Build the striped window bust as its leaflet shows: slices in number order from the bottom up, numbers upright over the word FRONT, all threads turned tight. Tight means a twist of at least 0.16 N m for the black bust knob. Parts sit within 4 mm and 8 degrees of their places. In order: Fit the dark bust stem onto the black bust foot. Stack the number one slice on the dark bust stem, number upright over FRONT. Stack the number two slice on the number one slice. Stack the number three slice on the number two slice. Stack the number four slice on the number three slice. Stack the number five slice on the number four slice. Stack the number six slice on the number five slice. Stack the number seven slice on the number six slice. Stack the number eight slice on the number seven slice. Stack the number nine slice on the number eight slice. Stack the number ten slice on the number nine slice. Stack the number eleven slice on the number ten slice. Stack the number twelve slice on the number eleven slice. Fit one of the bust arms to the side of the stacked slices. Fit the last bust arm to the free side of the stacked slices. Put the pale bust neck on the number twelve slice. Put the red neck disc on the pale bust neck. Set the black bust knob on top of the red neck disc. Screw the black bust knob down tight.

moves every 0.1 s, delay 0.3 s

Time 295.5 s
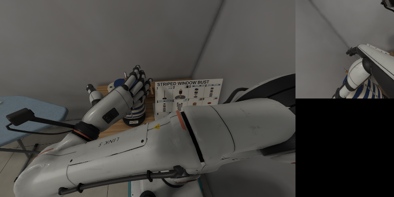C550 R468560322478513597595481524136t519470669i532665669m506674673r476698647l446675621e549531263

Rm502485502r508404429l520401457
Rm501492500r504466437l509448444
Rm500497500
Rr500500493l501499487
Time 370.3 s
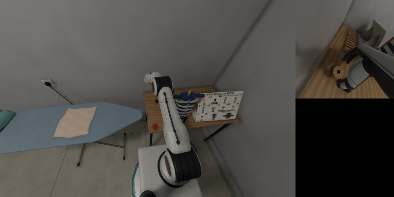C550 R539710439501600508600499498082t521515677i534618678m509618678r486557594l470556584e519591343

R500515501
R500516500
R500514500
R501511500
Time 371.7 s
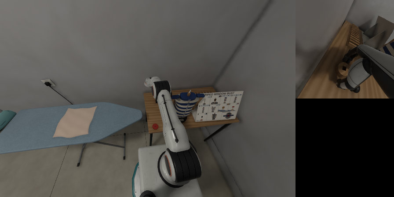C550 R539723440500600508600500499082t521515677i534618678m509618678r486557594l470556584e519601346

Rt500509500i500494500m500494500
Rt500503500i500495500m500496500
Rt500505499i499496499m500497499r500500499l500500499
Rt501514497i499491498m500492497r500500496l500500496
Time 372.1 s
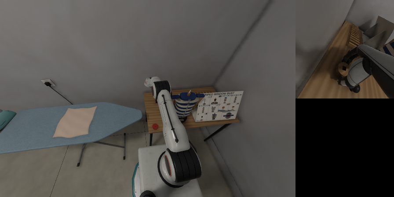C550 R539723440500600508600500499056t521527677i534605678m509605678r486557594l470556584e519601346

R501497499t502520495i499490497m500490496l501500496
R501492499t502518496i499491498m500492497r500500496l501501496
R501483499t501519496i499489498m500490498r500500496l501501496
R501473497r500501496
R502464494500501500500r500501496l500501497
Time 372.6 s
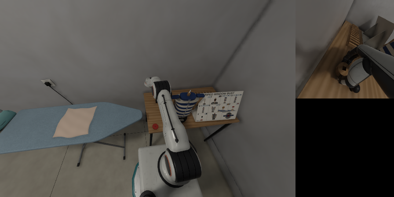C550 R539723440500600508600500499051t522529677i534602678m509601677r486557590l470556581e519600346

R505456488t501518497r500501496l500501497
R508452483t501517497i498491499m499491498r500501496l500501497
R511451479t501516497m499492498r500501496l500501497
R513452476499501499500t501515498i499492499m500493498
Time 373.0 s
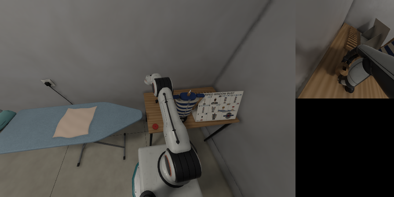C550 R539713439500600509600500498050t522529676i534601678m509601678r486558586l470557577e520592343

R514453474t501514498r499502498l500501498
R513454473498502500500t501512498i499493498m500494498
R513453473t501511498i499494499m500495498r499502499
R512452475i499495499
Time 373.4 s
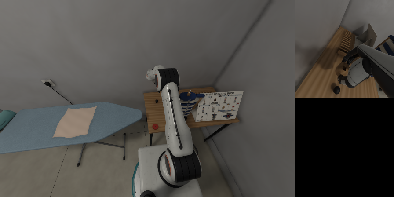C550 R543692431500600510600500498051t522529677i534601678m508600678r486559581l469559573e522572334

R511452475499501499500
R510451476t501513498i499493499
R509450476t501514498m500494499
R508450475499501500500
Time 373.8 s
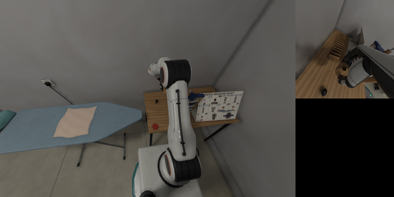C550 R548672420500600509600500496051t522529677i534601678m509600678r485561580l469559572e526555321

R507452474
R507453473500501499500t500512498
R508454471t500511498
R509455469500502500500m500495498
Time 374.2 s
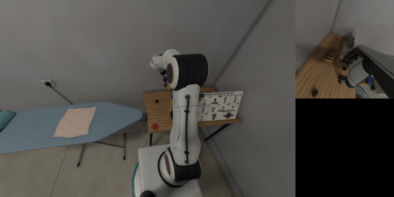C550 R552650409501600509600500495051t522529677i534601678m509601678r485561580l469559572e529543306

R511458466500502500500i500494499
R514463463t501511499
R518469461499501500500
R525480460499502500500
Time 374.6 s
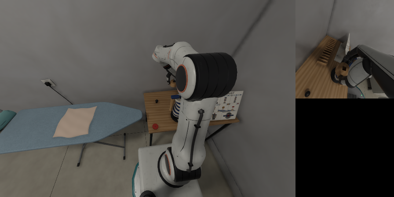C550 R555630397501599511600499494051t521528677i534601678m509600678r485561580l469559572e531535289

R531498464498502500500
R531510471t501510498i499495499
R524511481498501500500m500496499
R515507488498501500500t501509498
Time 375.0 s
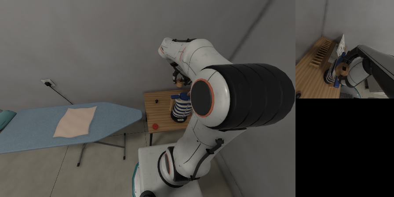C550 R563618381501599512600500492051t521528677i534601678m509600678r485561580l469559572e534531271

R508504494t501511498
Rt501513498i499494499m500495499
Rt501514498i499493499m500494499
hold
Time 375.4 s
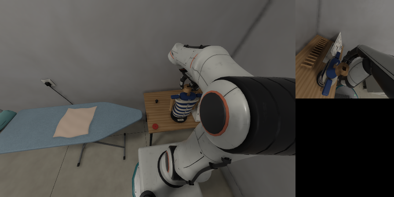C550 R573622372500600509600501491051t521528677i534601678m509600678r485561580l469559572e535530264

Rt501513498
Rt501512498
Rt501511498i499494498m500495498
Ri499494499
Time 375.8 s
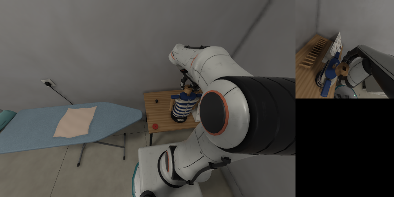C550 R573622371501600509600500490051t521529676i534601678m509601678r485561580l469559572e535530264

Rt501510499
Rt501514498m500494498
Ri499493499
R502500500t501513498
R505500503t501512498
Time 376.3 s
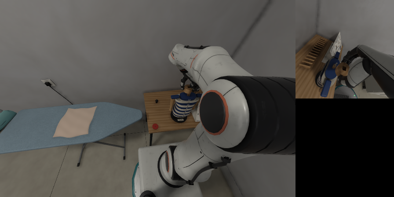C550 R573622371501600509600500490051t521528676i534601678m509600678r485561580l469559572e535530264

R509500506
R515501510i499494499m499495499
R519503513t501511499
R518506513
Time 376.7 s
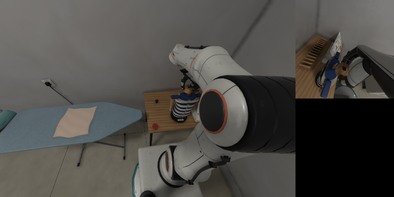C550 R574622372501600509600500491051t522528677i534601678m509600678r485561580l469559572e535530265

R514509509501499501500
R508514502503500502500i499495499m500496499
R505518497505500504500t501509499
R504518495506500506500i500495499m500497499
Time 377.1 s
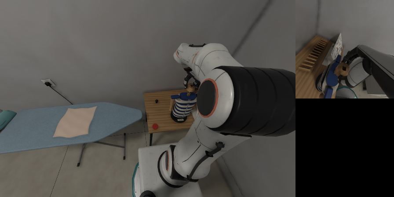C550 R581624377500600508600501491051t522528677i534601678m508600678r485561580l469559572e536531271

R504514495506500506500t501508499
R502509496504500503500i500496499
R500505499t500508499
R497502502
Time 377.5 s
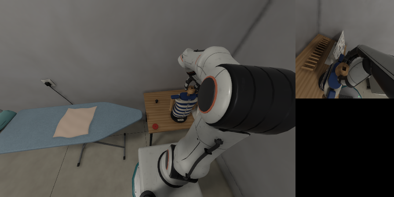C550 R584631378494599513599508491051t522528677i534601678m508600678r485561580l469559572e536531271

R495502503499500499500t500509498i499495499
R496502502497500497500t501510498
R497502502496500495500i499494499m501496499
R498502502495500494500t501512498i499493498m500494498
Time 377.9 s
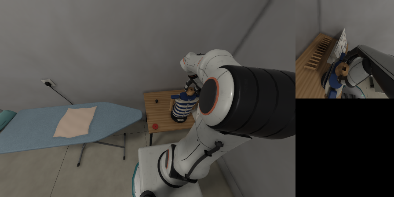C550 R584635378491598517599511492052t521528677i534601678m508600678r485561580l469559572e536531270

R498502501495500495500t501514498i499492498
hold
R500500499500500499500t501516497i499492498m500493498
hold
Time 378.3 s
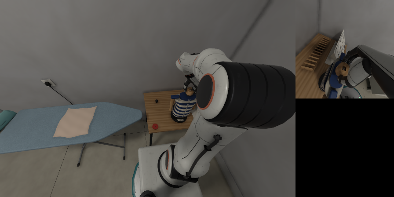C550 R583635378497599511600504491051t521529677i534601678m509601678r485561580l469559572e536531274

hold
R500501500t501516497i499491499
R500504500t501517497m500492498
R500507499
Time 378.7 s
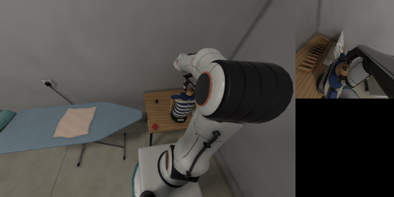C550 R583636378500600509600501491051t521529676i534601678m508600678r485561580l469559572e536532276

R500509499t501516497m500493498
R500510499
R500510499t501514498
R500507499i499492499m500494499
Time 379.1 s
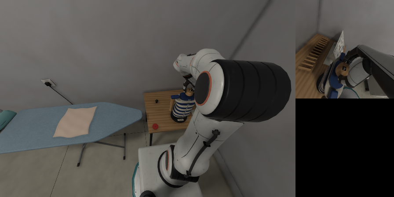C550 R583638378500600509600501491050t521529676i534601678m508600678r485561580l469559572e536532276

R500503499t501513498
hold
Rt501512498i499493498
Rt501511499i499494499m500495499
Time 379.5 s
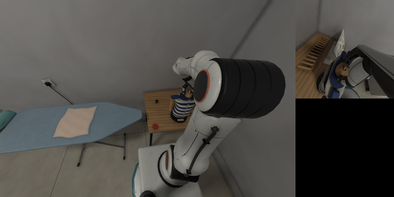C550 R583642378500600509600501491051t521529677i534601678m508600678r485561580l469559572e537532278

Rt501510499m500496499
R500500500
hold
Rt500505499i500497499m500498499
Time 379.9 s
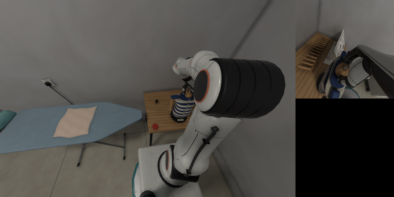C550 R583642378500600509600501491051t521528677i534601678m508600678r485561580l469559572e537532278

Rt500501500i501500500m500499500
Rt500499500i500501500m500501500
Rt500498500i500502500m500502500
Rt500498500i499502500m500503500
R500500499t500497500i500503500m500503500
Rt500493500i500509500m500509500r500500504l501498505
Rt500490500i500512500m500513500r500499506l500498505
Rt500493500r501495507l501497508
Rr500498507l500499505
Rr500499507l500500504
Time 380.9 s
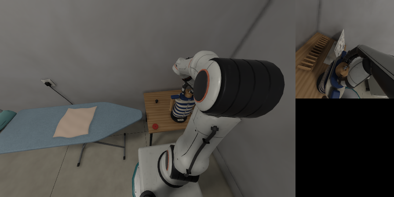C550 R583642378500600509600501491062t521523677i534607678m508606678r485560581l469559573e537532278

Rt501500500l501500502
R500497499r500500503l501500502
R500493499l501500502
R500487499r500500501l500500502
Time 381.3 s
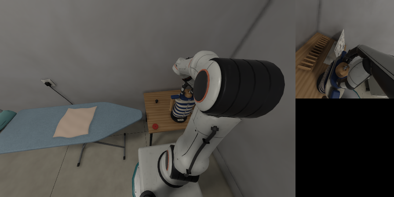C550 R583642378500600509600501491079t521516677i534616678m508617678r486557590l469556581e537532278

R501479498
R501469497l501499501
R500459497
R500459497
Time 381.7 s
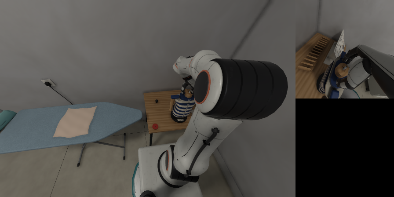C550 R583640378500600509600501491079t522516677i534616678m508617678r486557593l469556584e536532277

R500468498
R500481499
R500491499
hold
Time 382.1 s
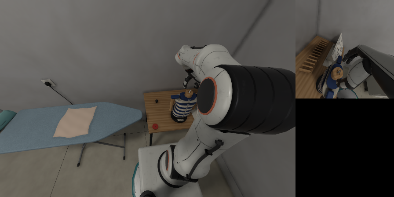C550 R583624377500600510600501491079t522516677i534616678m508617678r486557594l470555584e536531270

hold
hold
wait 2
R500500500
hold
